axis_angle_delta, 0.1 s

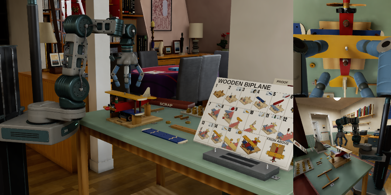R 390 255 204, 1 0 -100, -18 98 0, 78, tips 0 -48 158, 49 0 158, 0 49 158, -49 0 158. Base. Camera 850 -1364 470, -21 96 -20, 98 22 0

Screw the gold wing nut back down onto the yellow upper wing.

position: 1.7 0.3 -0.1; rotation: 0.00 0.00 1.00 7.0; gripper: 5.7; thumb: 0.0 1.2 0.0; index: -1.2 0.0 0.0; middle: 0.0 -1.3 0.0; ring: 1.2 0.0 0.0
base: 0.0 0.0 0.0
